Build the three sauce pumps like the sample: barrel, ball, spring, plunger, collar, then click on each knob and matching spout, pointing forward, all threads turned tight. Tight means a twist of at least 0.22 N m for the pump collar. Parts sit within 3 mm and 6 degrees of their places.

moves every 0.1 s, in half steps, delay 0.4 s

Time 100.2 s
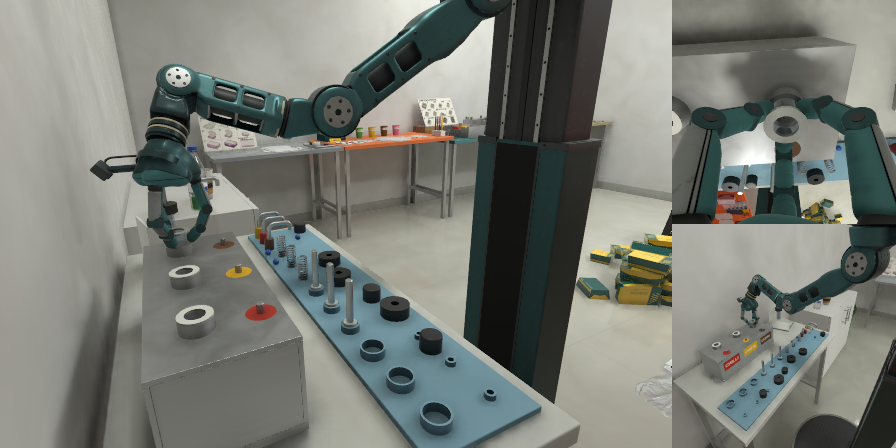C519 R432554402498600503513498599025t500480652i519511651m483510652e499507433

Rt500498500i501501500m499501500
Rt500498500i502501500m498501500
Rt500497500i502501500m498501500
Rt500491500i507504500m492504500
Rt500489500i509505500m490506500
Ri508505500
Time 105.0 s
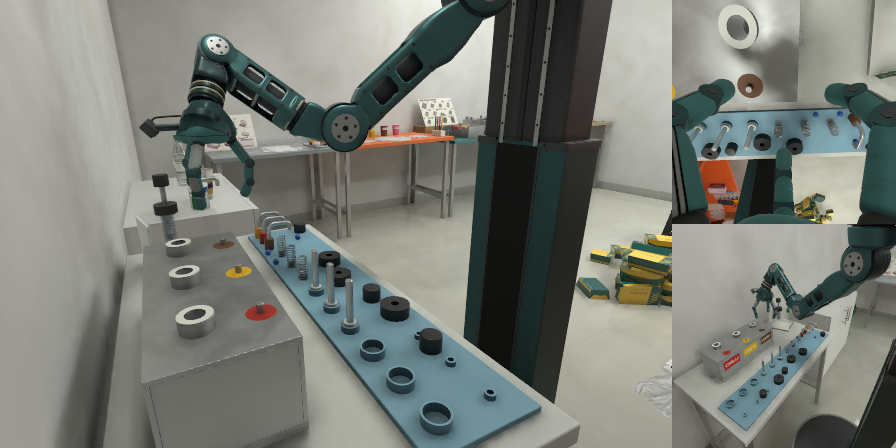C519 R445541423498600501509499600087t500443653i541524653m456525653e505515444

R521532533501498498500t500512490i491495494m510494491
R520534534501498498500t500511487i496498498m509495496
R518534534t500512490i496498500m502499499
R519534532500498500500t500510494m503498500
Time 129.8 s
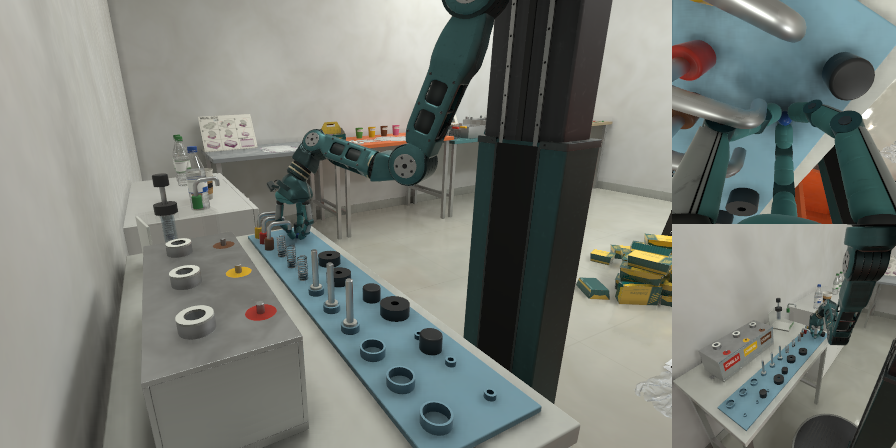C519 R471584494500600500594500535010t500488652i512507652m488507652e542537465

R463448411499490497500
R456466402501492498500
R454476396500492500500
R455478395497490501500
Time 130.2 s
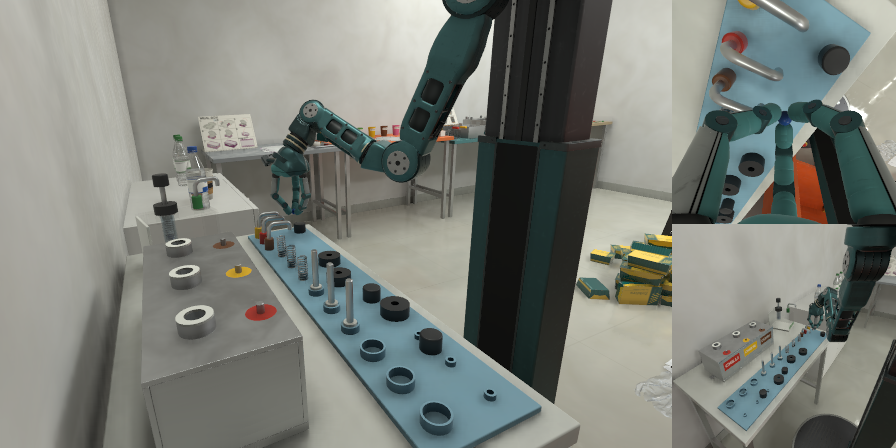C519 R469565489499600500591501541010t500488652i512507652m488507652e536535465

R457480395498490499500
R455478395500490500500
R455478395500490500500
R456480397499492502500
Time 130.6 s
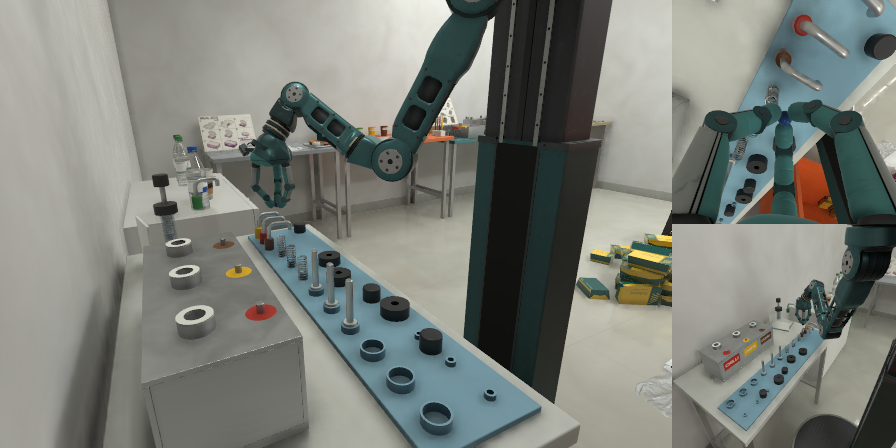C519 R460558469500600501588500547010t500488652i512507652m488507652e529533459

R454478396499492502500
R454478396497490501500
R456478397498490499500
R457478395500490500500
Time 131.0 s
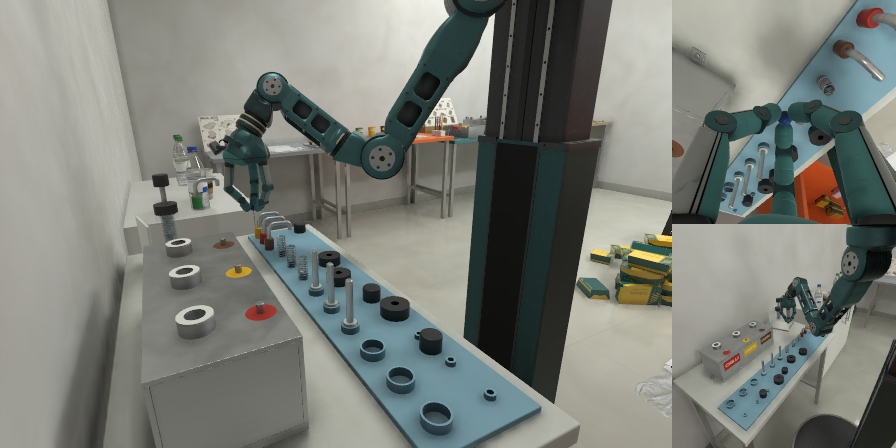C519 R451554447500600501585499553010t500488652i512507652m488507652e521529451

R456480397499492502500
R457484400499492502500
R463498413499492502500
R471512429499492502500
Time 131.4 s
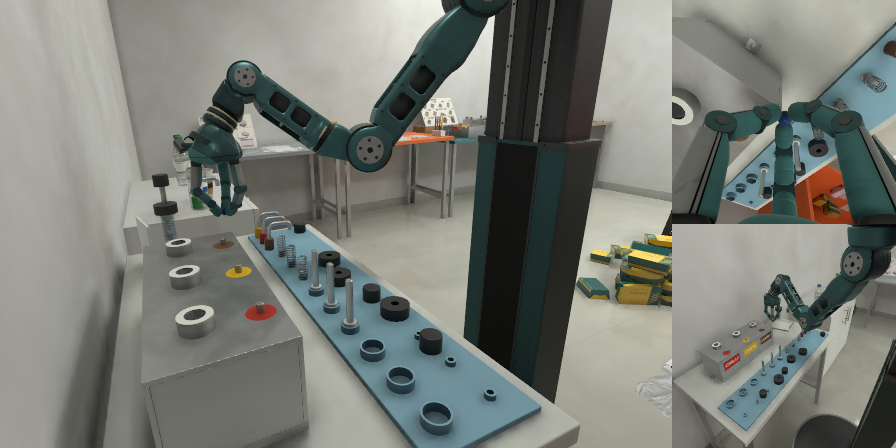C519 R442549426501600500581499558010t500488652i512507652m488507652e512522441

R481526457
R491530481499496502500
R498522495
hold
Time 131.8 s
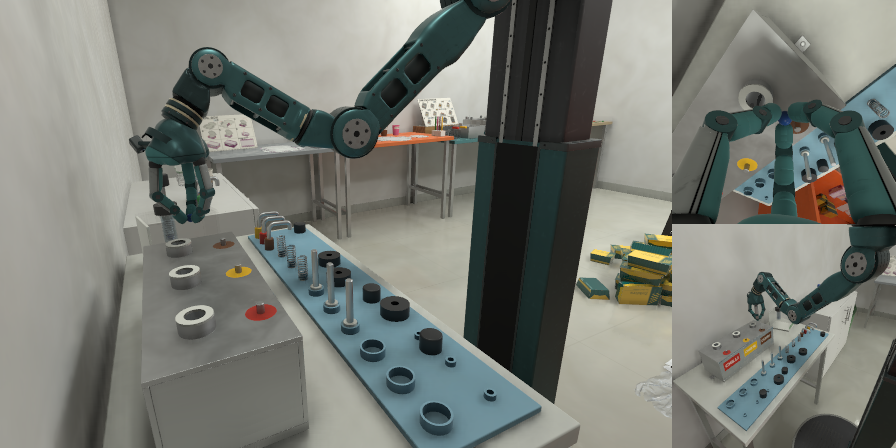C519 R433548406500600500578499563010t500488652i512507652m488507652e505514432

hold
hold
Rt500503499i496498498m504497498
Rt500501500i499500500m501500500
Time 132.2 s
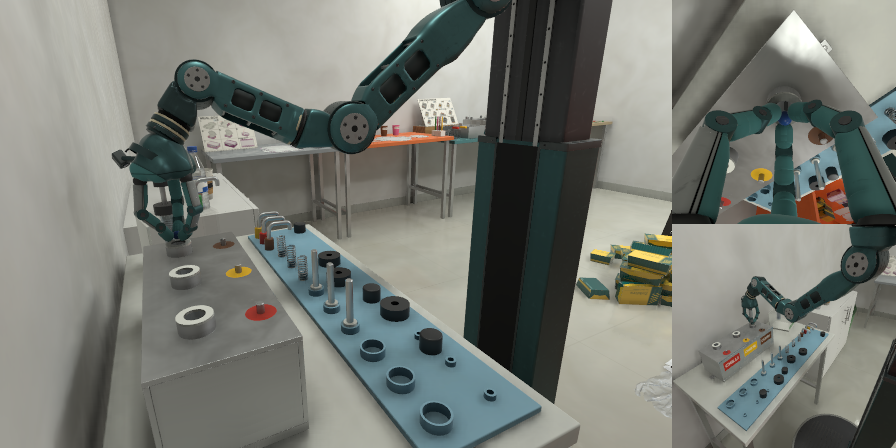C519 R431552402500600500576500565010t500488652i512507652m488507652e506514431

Rt500499500i501500500m499500500
Rt500498500i501501500m499501500
Rt500498499i502501499m498501499
Rt500497500i502501500m498501500
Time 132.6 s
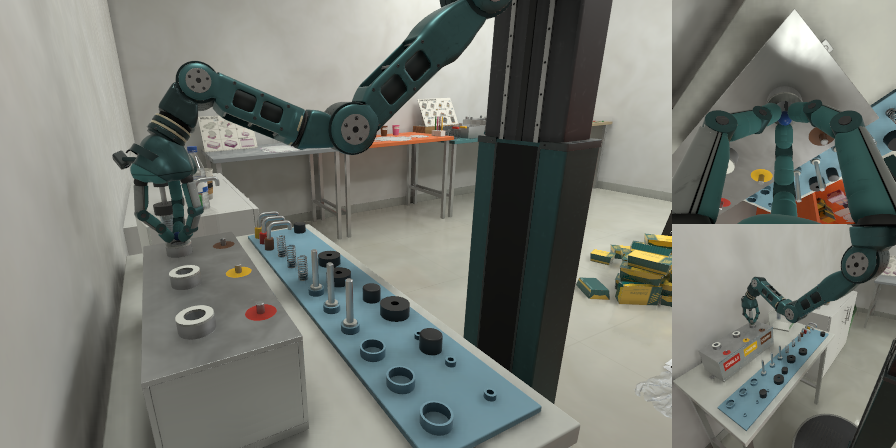C519 R431552402499600500576500565011t500487652i512507652m487507652e506514431

Rt500493500i505503500m495503500
Rm496502500
hold
hold
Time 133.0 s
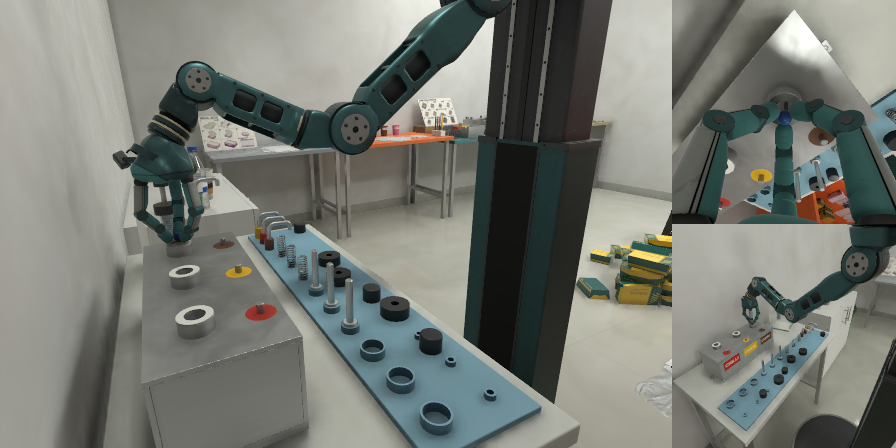C519 R431552402499600500576500565015t500485652i514508652m486508652e506514431

hold
hold
hold
hold
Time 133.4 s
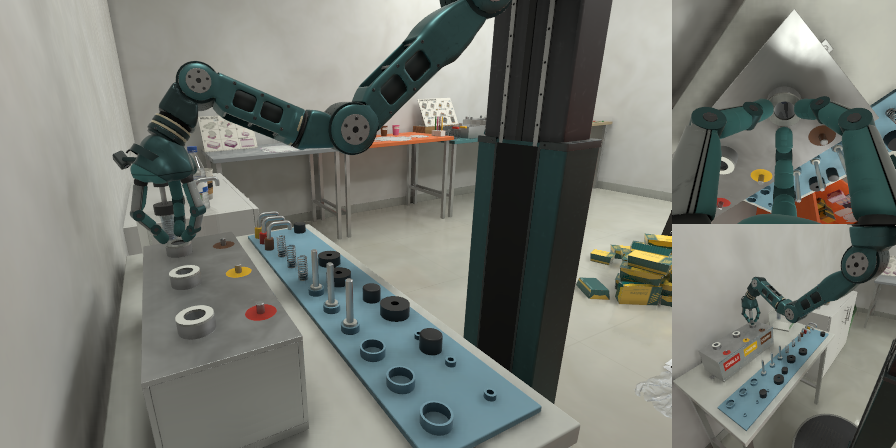C519 R431552402499600500576500565026t500479652i518511652m482511652e506514431

hold
hold
R508486512500498500500t500497500i503501500m498501500
R520476526500494500500t500492500i507504500m493504500
